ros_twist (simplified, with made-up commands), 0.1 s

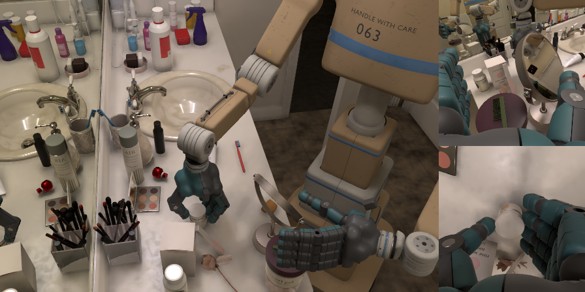R 609 -261 64, 0 0 -100, -82 57 -1, 43, tips 0 -41 180, 43 27 184, 14 27 184, -14 28 184, -43 27 184. L 598 31 220, 23 -97 -9, -96 -21 -16, 156, tips 0 97 180, 43 -93 183, 14 -93 183, -14 -93 183, -43 -93 183. Camera 1192 208 1039, -59 -41 -70, -57 82 1

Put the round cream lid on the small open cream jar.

right_twist: {linear: {x: 0.000, y: 0.000, z: 0.000}, angular: {x: 0.00, y: 0.00, z: 0.00}}
right_gripper: {position: 0.028}
right_thumb: {thumb_x: 0.000, thumb_y: 0.000, thumb_z: 0.000}
right_index: {index_x: 0.000, index_y: 0.000, index_z: 0.000}
right_middle: {middle_x: 0.000, middle_y: 0.000, middle_z: 0.000}
right_ring: {ring_x: 0.000, ring_y: 0.000, ring_z: 0.000}
right_little: {little_x: 0.000, little_y: 0.000, little_z: 0.000}
left_twist: {linear: {x: 0.000, y: 0.000, z: 0.000}, angular: {x: 0.00, y: 0.00, z: 0.00}}
left_gripper: {position: 0.156}
left_thumb: {thumb_x: 0.000, thumb_y: 0.000, thumb_z: 0.000}
left_index: {index_x: 0.000, index_y: 0.000, index_z: 0.000}
left_middle: {middle_x: 0.000, middle_y: 0.000, middle_z: 0.000}
left_ring: {ring_x: 0.000, ring_y: 0.000, ring_z: 0.000}
left_little: {little_x: 0.000, little_y: 0.000, little_z: 0.000}
